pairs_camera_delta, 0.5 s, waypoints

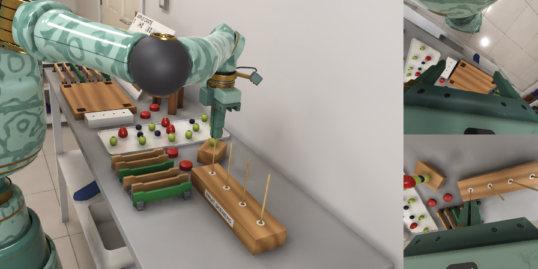R 35 -6 922, -7 90 44, 47 41 -78, 3. L -477 -291 1128, -8 90 43, -74 -35 58, 110. Base. Camera 548, 8 -90 -43

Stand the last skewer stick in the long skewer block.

R: position x=-3 y=+23 z=+11 grip=-3 | L: position x=+0 y=+0 z=+0 | base forward=+0 left=+0 turn_left=+0.0
